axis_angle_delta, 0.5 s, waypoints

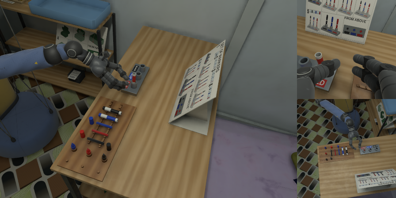R 888 -14 135, 83 13 -54, 18 -98 4, 27, tips 0 -26 177, 15 24 178, -15 24 178. Base. Camera 1149 -723 886, -12 64 -76, 96 28 8

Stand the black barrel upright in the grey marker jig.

position: -0.4 -5.2 -2.0; rotation: -0.19 0.93 -0.31 35.7; gripper: 2.8; thumb: 0.0 0.0 0.0; index: 0.0 0.0 0.0; middle: 0.0 0.1 0.0
base: 0.0 0.0 0.0
